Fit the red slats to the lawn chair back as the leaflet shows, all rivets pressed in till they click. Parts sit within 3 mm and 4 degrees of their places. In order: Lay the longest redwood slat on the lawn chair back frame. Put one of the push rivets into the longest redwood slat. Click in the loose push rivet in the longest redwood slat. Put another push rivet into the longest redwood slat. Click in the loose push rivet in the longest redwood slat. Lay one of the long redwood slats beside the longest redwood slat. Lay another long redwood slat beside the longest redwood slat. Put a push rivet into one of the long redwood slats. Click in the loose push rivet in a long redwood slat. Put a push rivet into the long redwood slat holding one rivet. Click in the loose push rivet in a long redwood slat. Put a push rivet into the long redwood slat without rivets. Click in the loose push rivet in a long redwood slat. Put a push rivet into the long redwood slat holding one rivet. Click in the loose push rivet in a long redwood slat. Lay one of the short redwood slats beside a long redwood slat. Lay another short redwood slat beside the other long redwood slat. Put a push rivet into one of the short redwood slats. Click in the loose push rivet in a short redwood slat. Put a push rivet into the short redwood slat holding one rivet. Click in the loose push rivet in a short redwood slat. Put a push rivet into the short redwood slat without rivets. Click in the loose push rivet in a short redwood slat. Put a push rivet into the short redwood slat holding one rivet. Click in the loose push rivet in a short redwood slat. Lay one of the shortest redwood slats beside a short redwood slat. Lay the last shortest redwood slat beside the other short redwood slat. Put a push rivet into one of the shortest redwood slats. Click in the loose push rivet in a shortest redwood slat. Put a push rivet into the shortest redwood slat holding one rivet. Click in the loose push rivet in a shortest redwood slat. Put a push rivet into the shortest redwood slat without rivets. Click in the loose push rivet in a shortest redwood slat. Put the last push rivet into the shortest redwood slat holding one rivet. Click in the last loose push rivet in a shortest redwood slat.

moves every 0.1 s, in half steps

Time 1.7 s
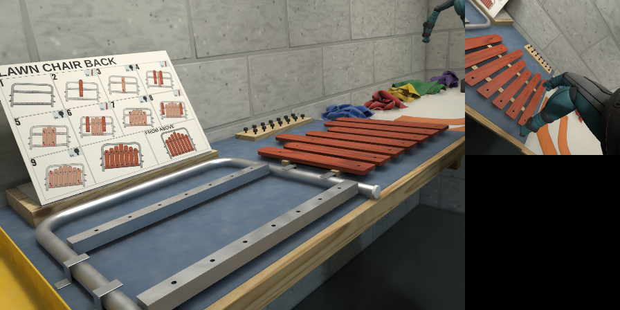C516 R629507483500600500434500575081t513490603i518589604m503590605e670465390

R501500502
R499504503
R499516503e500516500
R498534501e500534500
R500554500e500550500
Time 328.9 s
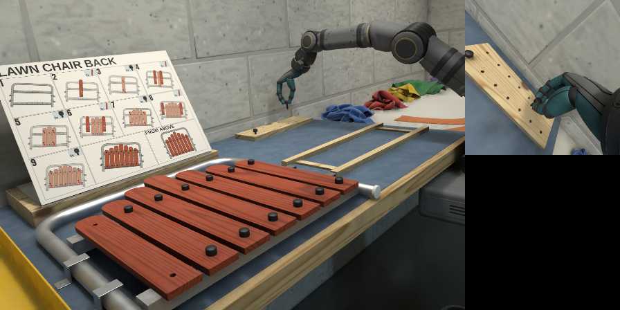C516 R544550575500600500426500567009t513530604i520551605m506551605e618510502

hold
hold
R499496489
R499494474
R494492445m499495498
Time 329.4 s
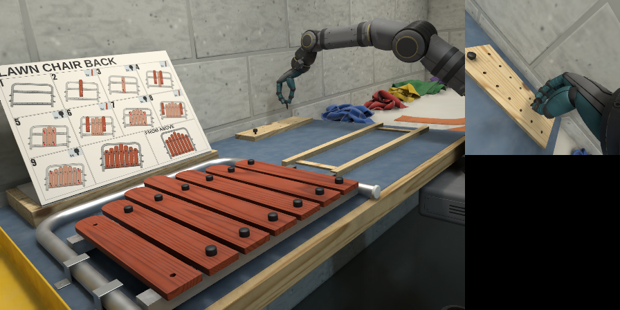C516 R544549573500600500426500567009t513530604i520551605m506551605e618509501

R490492418500498500500
R485492390500496500500
R484494370500496500500
R483498359500494500500
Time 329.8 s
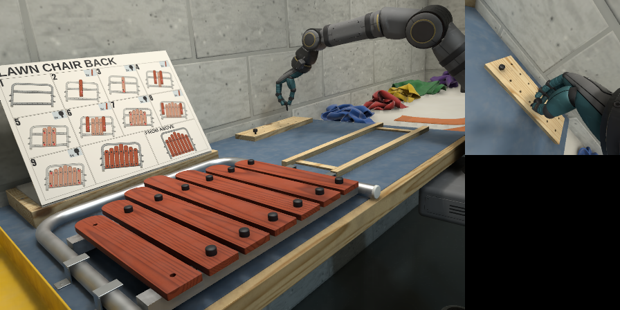C516 R542548559500600500425500566008t513530604i519551605m505550605e621501490

R485500354
R485500354499494498500
R487498353
R488498355499494498500
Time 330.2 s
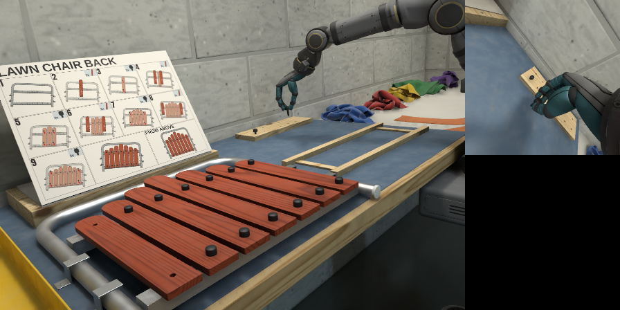C516 R539548532500600500423500564008t513530604i519551605m505550605e627494478

R490498354
R492500353500494500500t499508498i500496499
R493500352
R496500353498494501500
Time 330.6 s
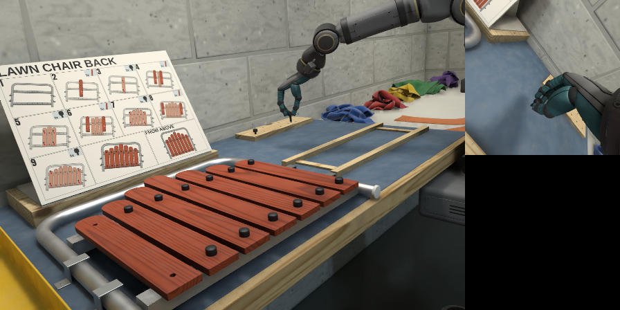C516 R538548511500600501422499562008t513530604i520551605m505550605e634491471

R497498355
R499498354497494499500
R499498354499494498500
R501500353
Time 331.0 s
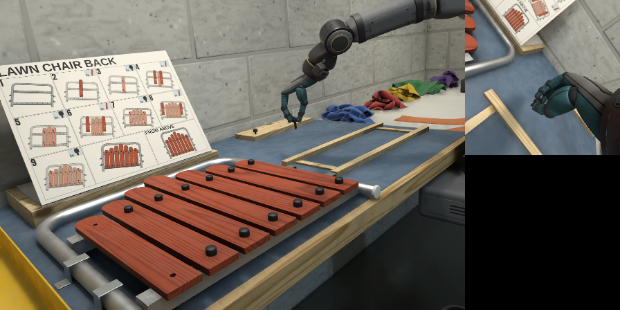C516 R537548484500600500420500559008t513530604i520551605m505550605e637489467

R503500354500496500500
R505500353500496500500
R508500354500494500500
R508498354500494500500t501509497
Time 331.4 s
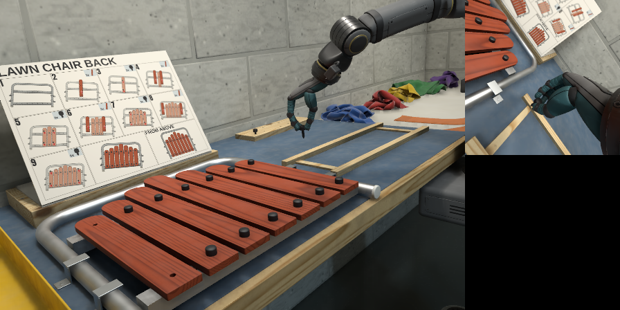C516 R538548460500600501418500557008t513530604i520551605m505550605e637490462

R509498356500494500500
R510500355500494500500e486516449
R512500354
R515500355498496501500
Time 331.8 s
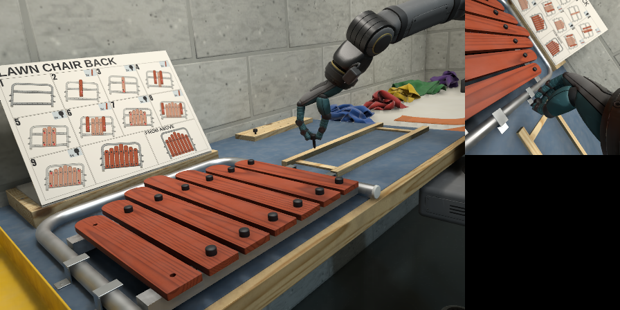C516 R539548436500600501416499555008t513530604i520551605m505550605e635492455

R516498357498496501500
R516498368498494501500
R514498382
R512500410
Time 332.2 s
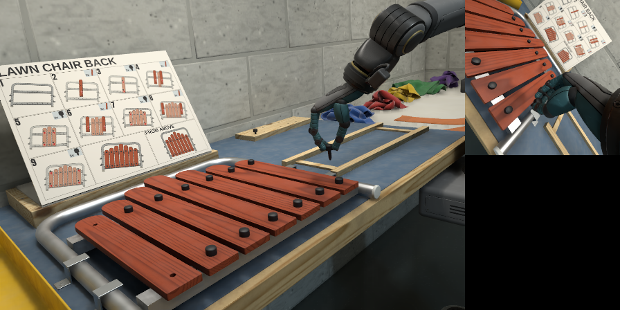C516 R542548414500600500415499553008t513530604i520551605m505550605e632497446

R509500440500498500500
R505500469
R503498488
hold
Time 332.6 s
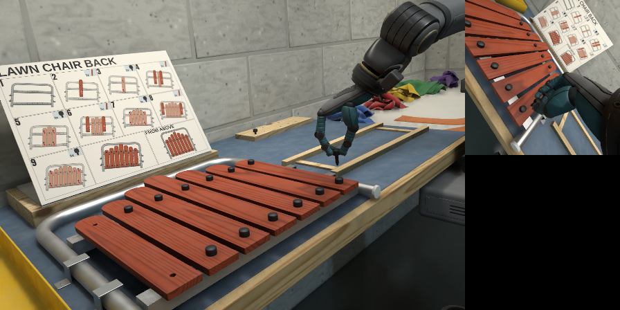C516 R542548408500600501415499552008t513530604i520551605m505550605e631499442

hold
hold
hold
B500505500
B500515500
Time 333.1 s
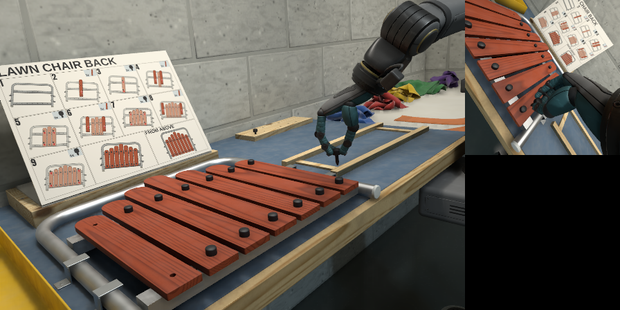C516 R542548408499600501415499552008t513530604i520551605m505550605e630499442

B500527500
B500538500
B500548500
B500557500
